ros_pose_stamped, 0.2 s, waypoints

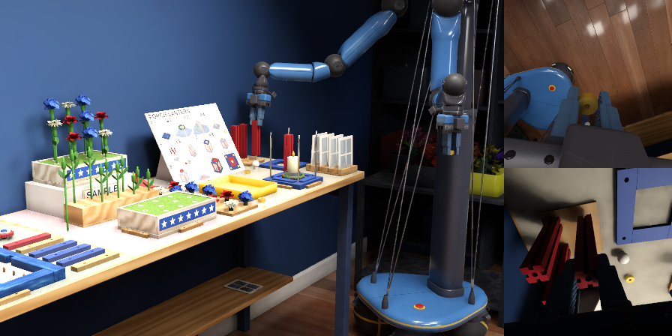R 688 -246 1012, 15 15 -98, -68 73 0, 25. L 219 532 1008, 2 6 -100, 99 10 3, 24. Base. Camera 1446 2546 1425, -25 -95 -21, -97 26 0
right_pose: {position: {x: 0.6884, y: -0.2459, z: 1.0124}, orientation: {x: -0.364, y: 0.925, z: 0.040, w: 0.099}}
right_gripper: {position: 0.0252}
left_pose: {position: {x: 0.2194, y: 0.5317, z: 1.0082}, orientation: {x: -0.669, y: -0.743, z: -0.029, w: 0.010}}
left_gripper: {position: 0.0236}
base: {forward: 0.0000, left: 0.0000, turn_left: 0.000}

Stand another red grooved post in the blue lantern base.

right_pose: {position: {x: 0.6878, y: -0.2415, z: 1.0430}, orientation: {x: -0.363, y: 0.926, z: 0.041, w: 0.098}}
right_gripper: {position: 0.0161}
left_pose: {position: {x: 0.2190, y: 0.5320, z: 1.0082}, orientation: {x: -0.669, y: -0.743, z: -0.029, w: 0.010}}
left_gripper: {position: 0.0003}
base: {forward: 0.0000, left: 0.0001, turn_left: 0.000}
